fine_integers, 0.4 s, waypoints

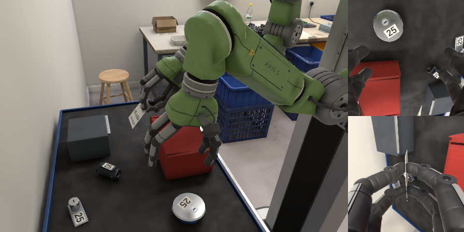R 563 -44 159, 68 0 -73, -73 -1 -68, 0, tips 19 -6 146, 18 6 146, -18 6 145, -18 -5 146. L 539 189 163, 18 -5 -98, 98 0 18, 103, tips 18 60 147, 18 -60 147, -18 -60 147, -18 60 147. Base. Camera 671 582 518, -24 -81 -53, -96 28 2
56285,-4428,15922,-17863,17735,-7021,0,1857,-590,14635,1842,561,14649,-1842,639,14549,-1842,-543,14590,53927,18916,16288,21038,20991,1427,10349,1850,5974,14668,1842,-5975,14724,-1842,-5990,14693,-1842,5974,14674,0,0,0

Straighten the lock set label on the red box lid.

48178,-365,14768,-17627,17599,-7255,0,1856,307,14202,1842,-782,13992,-1842,-428,14032,-1842,582,14027,56808,8708,14690,20462,20469,-1366,10402,1848,5992,14664,1842,-6010,14718,-1842,-6025,14687,-1842,6009,14668,14,-8,-1
